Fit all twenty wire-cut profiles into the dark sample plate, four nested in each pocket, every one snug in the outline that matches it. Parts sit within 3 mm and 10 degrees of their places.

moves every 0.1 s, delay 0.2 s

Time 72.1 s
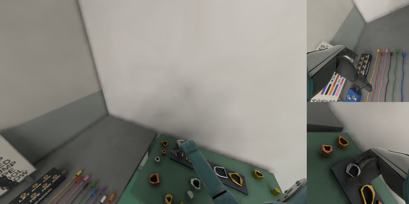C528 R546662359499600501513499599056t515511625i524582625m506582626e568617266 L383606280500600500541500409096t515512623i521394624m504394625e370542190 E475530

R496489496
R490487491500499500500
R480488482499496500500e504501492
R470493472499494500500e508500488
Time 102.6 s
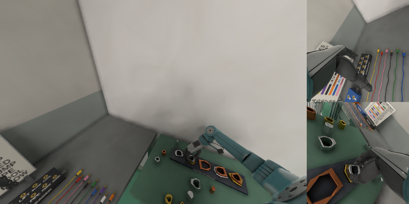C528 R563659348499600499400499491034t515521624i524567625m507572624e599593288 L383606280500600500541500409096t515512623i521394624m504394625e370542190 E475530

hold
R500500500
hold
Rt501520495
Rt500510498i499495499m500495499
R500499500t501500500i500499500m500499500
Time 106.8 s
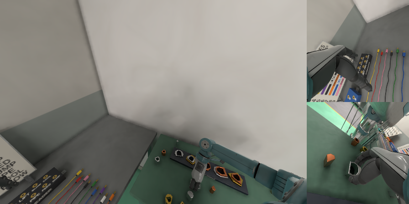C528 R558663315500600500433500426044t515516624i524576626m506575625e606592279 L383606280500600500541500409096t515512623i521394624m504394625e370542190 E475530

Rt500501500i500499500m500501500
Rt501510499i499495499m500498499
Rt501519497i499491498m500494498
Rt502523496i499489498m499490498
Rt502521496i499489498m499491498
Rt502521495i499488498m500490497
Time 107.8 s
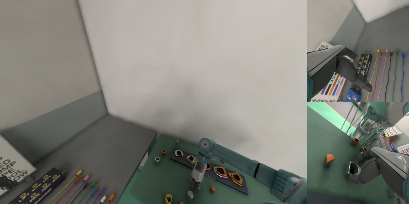C528 R558662315500600500433500426040t515518624i524574625m507573625e606591279 L383606280500600500541500409096t515512623i521394624m504394625e370542189 E475530

R506481506500521500500
R509485508500530500500
R510491509500535501500
R510495509500538501500
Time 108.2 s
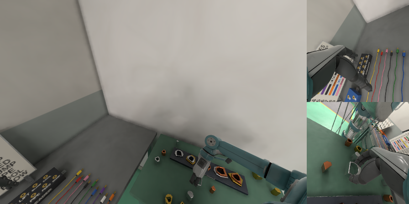C528 R560655317500600500418500443040t515518624i524574625m507573625e610588277 L383606280500600500541500409096t515512623i521394624m504394625e370542189 E475530

R510498510500539500500
R511499511500539500500
R511500510500538500500
R511500510501538500500
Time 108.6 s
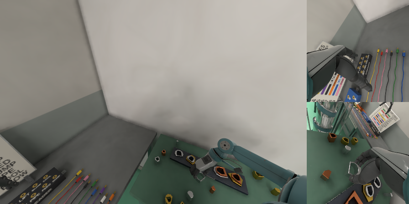C528 R565653321500600500400500495040t515518624i524574625m507573625e616586266 L383606280500600500541500409096t515512623i521394624m504394625e370542190 E475530

R511500510501539500500e495509468
R511499510500539500500e490513469
R511499510500539500500
R510499510501539500500
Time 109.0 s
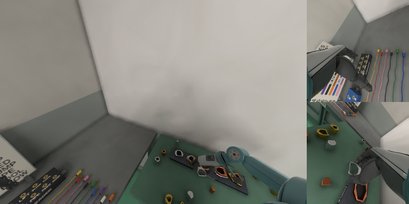C528 R570654326500600500417500556040t515518624i524574625m507573625e614589250 L383606280500600500541500409096t515512623i521394624m504394625e370542190 E475530

R510500510501539500500
R510499510500538500500
R510499511500539500500e457533485
R510500511500539500500e450535490
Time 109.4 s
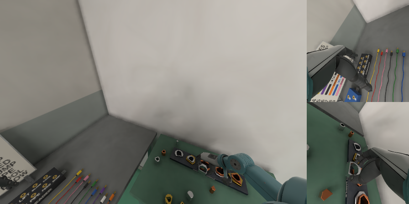C528 R574654330500600500453500589040t515518624i524574625m507573625e607596242 L383606280500600500541500409096t515512623i521394624m504394625e370542190 E475530

R510500510500539500500
R509500510500539499500e455525505
R508499510500536499500e471516511
R507499509500532500500e486509515
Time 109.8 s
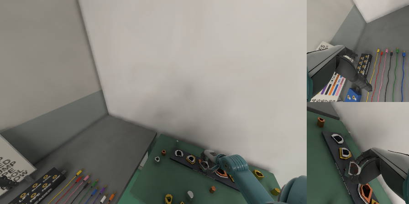C528 R580654334499600500516500599040t515518624i524574625m507573625e584611238 L383606280500600500541500409096t515512623i521394624m504394625e370542190 E475530

R506499507500526500500e495504515
R505499505500519499500e497503512
R503500503500512499500e495503509
R501500502500507500500
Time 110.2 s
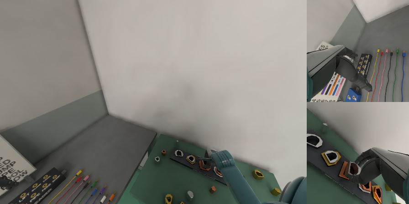C528 R583654337500600501552500586040t515518624i524574625m507573625e580614244 L383606280500600500541500409096t515512623i521394624m504394625e370542190 E475530

hold
hold
R500500500
hold
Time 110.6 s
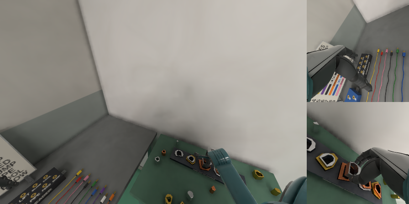C528 R583654338500600501557500582040t515518624i524574625m507573625e579614245 L383606280500600500541500409096t515512623i521394624m504394625e370542190 E475530

hold
R500499500
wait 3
R500504500500500499500
R500507500
R500507500
R500505500
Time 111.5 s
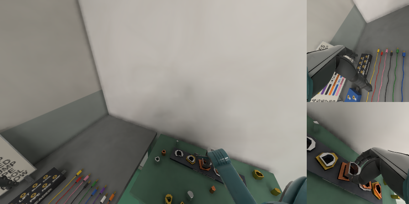C528 R583655338501600500557499582040t515518624i524574625m507573625e579614245 L383606280500600500541500409096t515512623i521394624m504394625e370542190 E475530

hold
R499501500
R500501499
R500501499500501500500
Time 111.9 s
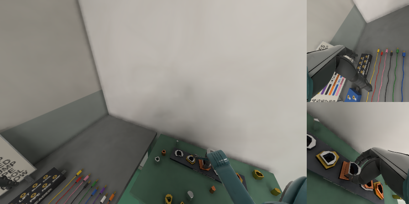C528 R583657338501600500557499582040t515518624i524574625m507573625e578615245 L383606280500600500541500409096t515512623i521394624m504394625e370542190 E475530

R501501499
hold
R501501501500499500500
hold
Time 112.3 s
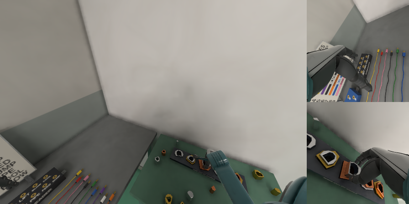C528 R583657337501600500558499582040t515518624i524574625m507573625e578615244 L383606280500600500541500409096t515512623i521394624m504394625e370542190 E475530

R500501500
hold
hold
hold
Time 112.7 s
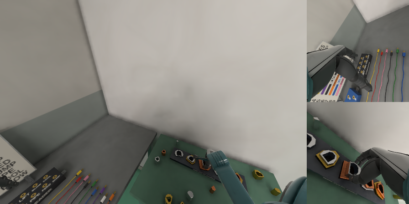C528 R583658338501600500557499582040t515518624i524574625m507573625e578615244 L383606280500600500541500409096t515512623i521394624m504394625e370542190 E475530

R500502500
R500505500
R500506500
R500504500
hold
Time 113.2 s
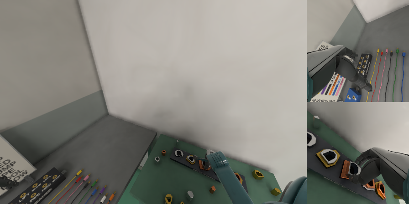C528 R583660338501600500557499582040t515518624i524574625m507573625e578615244 L383606280500600500541500409096t515512623i521394624m504394625e370542190 E475530

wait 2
Rt500511498i499494499m500495498
R500499500t501500500i500499500m500499500
Rt500499500i500501500m500501500
R500499500t500499500i500502500m500502500
Rt500499500i500502500m500502500
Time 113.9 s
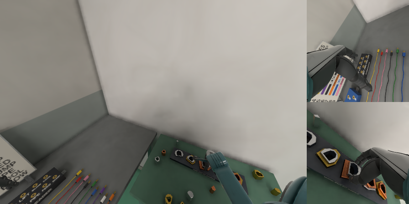C528 R583660338501600500557499582043t515516624i524575626m507573625e578615244 L383606280500600500541500409096t515512623i521394624m504394625e370542190 E475530

Rt500498500i500503500m500503500
R500500500t500494500i500507500m500508500
Rm500508500
hold
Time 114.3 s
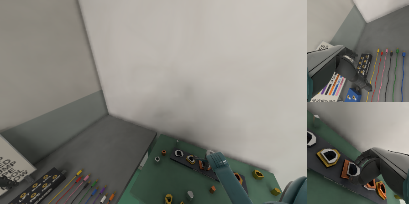C528 R583660338501600500557499582050t515514624i524579626m507578625e578615244 L383606280500600500541500409096t515512623i521394624m504394625e370542190 E475530

Rt500499500
R500497500t500504500i500499500m500499500
R500492499t501512500i499495500m500495500
R498485498499495499500t500502500i500499500m500499500
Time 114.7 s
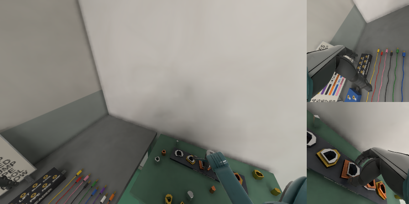C528 R583660338501600500557499582058t515510624i524583625m507583625e578615244 L383606280500600500541500409096t515512623i521394624m504394625e370542190 E475530

R495479495499487499500t500508499i500495499m500495499
R491479491500478500500t500496500i500499500m500499500
R488484487500469501500t500497500
R485490485500463500500i500501500
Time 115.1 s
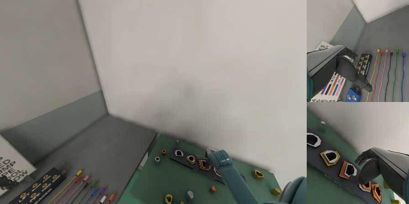C528 R581652336502600500542499591045t515518624i524578625m507578625e584612242 L383606280500600500541500409096t515512623i521394624m504394625e370542190 E475530

R484495484500460500500i500501500m500501500
R483499484500459501500
R483500484500459501500
R483501483500460501500
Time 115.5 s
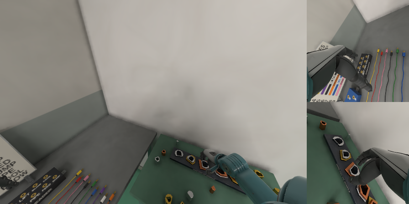C528 R576649330502600501494499600050t515514624i524579625m507579625e598603237 L383606280500600500541500409096t515512623i521394624m504394625e370542190 E475530

R484501483499460500500
R484501484499460500500
R484501484499459501500
R485501485500460501500e517464542
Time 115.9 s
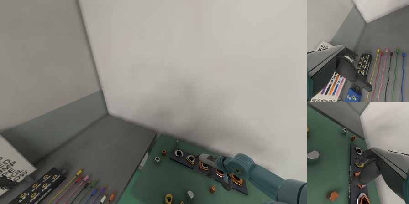C528 R567649322501600501434500575050t515514624i524580625m507580625e620580247 L383606280500600500541500409096t515512623i521394624m504394625e370542190 E475530

R485500485500460500500e506479536
R484500484500460500500e500488535
R484500484500459500500e497492535
R484500485499459500500e494498534
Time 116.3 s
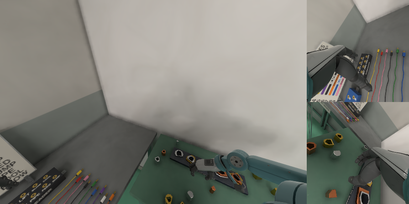C528 R561649317500600502406500533050t515514624i524580625m507580625e625570259 L383606280500600500541500409096t515512623i521394624m504394625e370542190 E475530

R484500485499460500500
R484500485500460500500
R485500485500460500500
R484500484500460499500
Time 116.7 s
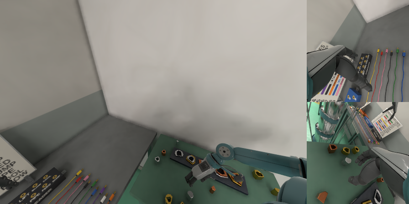C528 R554649309499600501405500468050t515514624i524580625m507580625e621569276 L383606280500600500541500409096t515512623i521394624m504394625e370542190 E475530

R484500484500460499500
R483499484499460500500
R483499485499460500500
R483500485500460499500
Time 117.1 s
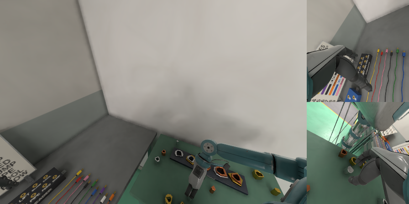C528 R548649303499600501433501426050t515514624i524580625m507580625e615577281 L383606280500600500541500409096t515512623i521394624m504394625e370542190 E475530

R484500484500460499500
R484501484500460499500
R483502484500460499500e467512523
R484504485500462499500e469503528
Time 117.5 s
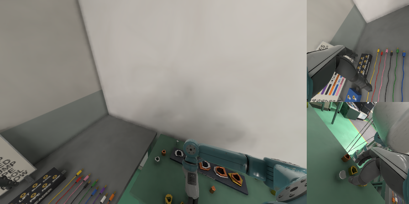C528 R541649297499600501486500401050t515514624i524580625m507580625e603589288 L383606280500600500541500409096t515512623i521394624m504394625e370542190 E475530

R486507487500467499500e471498528
R490510489499474499500e475500520
R494513492499482500500e482502511
R497512495499490500500e489501506
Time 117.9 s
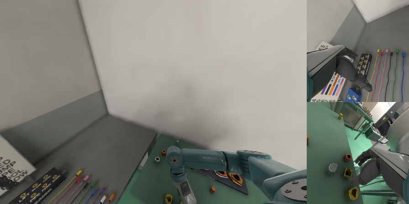C528 R534652291500600500541500409050t515514624i524580625m507580625e588592301 L383606280500600500541500409096t515512623i521394624m504394625e370542190 E475530

R498509498e494498505
R499505500
R500502500500500500500
hold
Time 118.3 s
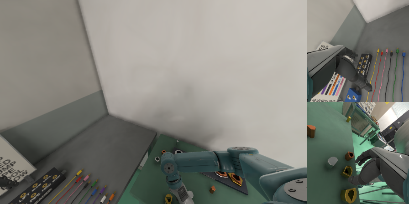C528 R533656290500600500549500413050t515514624i524580625m507580625e584592303 L383606280500600500541500409096t515512623i521394624m504394625e370542190 E475530

hold
hold
R503507502t500505500i500495500m500495500
R507514504
R506517503t500505500i500495500m500495500
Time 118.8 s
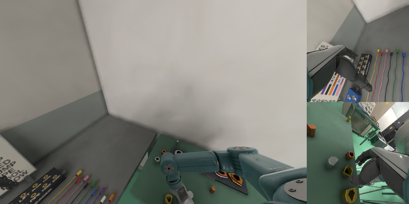C528 R533656290500600500549500413050t515514624i524580625m507580625e585592303 L383606280500600500541500409096t515512623i521394624m504394625e370542190 E475530

R503515502t500504500i500495500m500495500
R501509501t500504500i500495500m500495500
Ri500495500m500495500
R500500500t500504500i500495500m500495500
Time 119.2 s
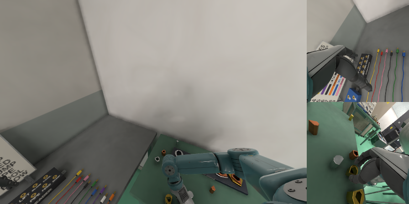C528 R535662291500600500549499413039t515520624i524574625m507574625e585593302 L383606280500600500541500409096t515512623i521394624m504394625e370542190 E475530

Rt500501500i500495500m499500500
Rt500503499i500498499m500499499
Rt501512497i499496498m500495498
Rt501519496i499493498m500492498
Rt501514497i499494498m500494498
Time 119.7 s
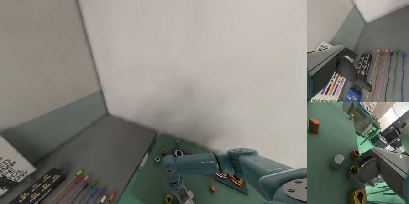C528 R535663291500600500549500413032t515522624i524569625m506569625e585593302 L383606280500600500541500409096t515512623i521394624m504394625e370542190 E475530

Ri499493499m500493498
Rt500513497i499492499
Rt500514497
R500497500i499492498
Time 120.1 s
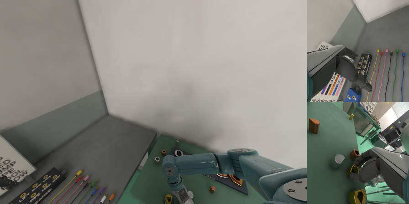C528 R535663291500600500549500413030t516524624i524569625m507569625e585593302 L383606280500600500541500409096t515512623i521394624m504394625e370542190 E475530

R500492500500501500500t501515497m499492498
R500485503500505500500t501516496
R501477506500511500500i499492498
R502475512500519500500t501518495i499491498m500492497
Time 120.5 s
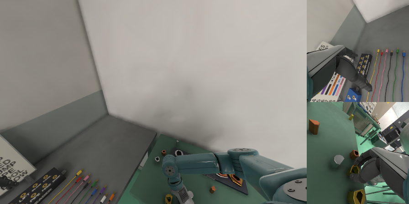C528 R535662291500600500549500413030t515524624i524568625m506569625e585592302 L383606280500600500541500409096t515512623i521394624m504394625e370542190 E475530

R503479518500529500500t501520495m500491497
R503487522500536500500
R504494523500539500500t501519495
R504497524500539500500i498490497
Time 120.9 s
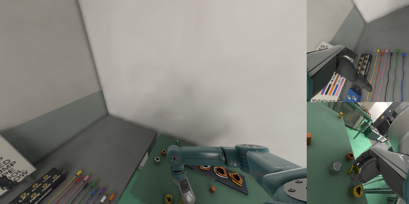C528 R536652295500600500524500403029t516524624i524568625m506568625e592587302 L383606280500600500541500409096t515512623i521394624m504394625e370542190 E475530

R504499524501539500500
R503500524501539500500
R503500524501540500500
R504500524501540501500
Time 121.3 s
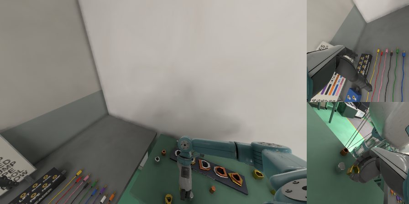C528 R538651306501600500461500408029t516524624i523568625m506568625e603580298 L383606280500600500541500409096t515512623i521394624m504394625e370542190 E475530

R504500524501539501500
R504500524501539500500
R503499523501539500500
R503499523501539501500e513482494
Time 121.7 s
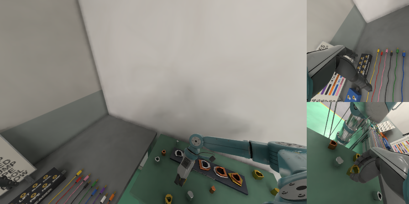C528 R539651317501600500417501445029t516524624i523568625m506568625e610574294 L383606280500600500541500409096t515512623i521394624m504394625e370542190 E475530

R504500524501539501500
R504500524501540500500
R503500522501540500500
R502499522501539501500e505501492
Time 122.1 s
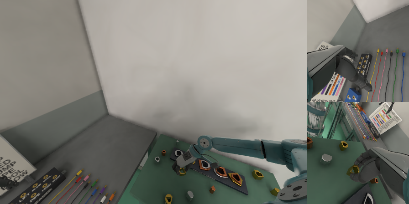C528 R541651326501600500400501492029t516524624i523568625m506568625e614569292 L383606280500600500541500409096t515512623i521394624m504394625e370542190 E475530

R502499522501538501500e503515485
R502500523501539500500e499525482
R503500524501540500500e494532481
R503500525502541500500e489538481
